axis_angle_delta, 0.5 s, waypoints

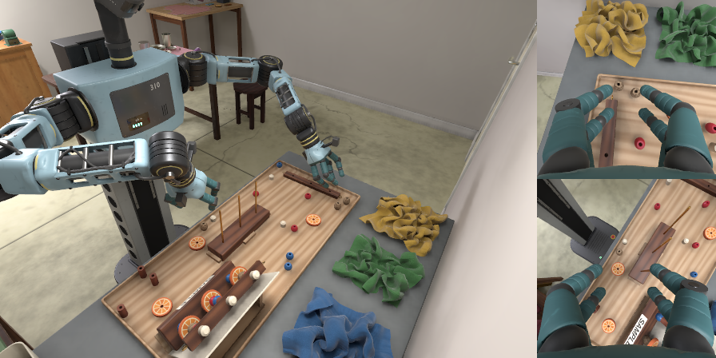R 448 -128 217, -24 39 -89, 85 52 0, 61, tips 19 -39 131, 19 39 131, -19 39 131, -19 -39 131. L 627 287 103, 66 5 -75, 8 -100 1, 35, tips 19 25 131, 19 -26 131, -19 -26 131, -19 26 131. Base. Camera 910 -486 736, -45 64 -63, 81 59 2

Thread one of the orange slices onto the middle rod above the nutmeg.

right position: 1.4 -6.0 -4.2; rotation: 0.40 0.15 -0.91 23.3; gripper: 6.2; thumb: 0.0 0.0 0.0; index: 0.0 0.1 0.0; middle: 0.0 0.1 0.0; ring: 0.0 -0.1 0.0
left position: 4.7 -1.8 -2.5; rotation: 0.04 -0.07 1.00 5.0; gripper: 3.5; thumb: 0.0 0.0 0.0; index: 0.0 0.0 0.0; middle: 0.0 0.0 0.0; ring: 0.0 0.0 0.0
base: 0.0 0.0 0.0
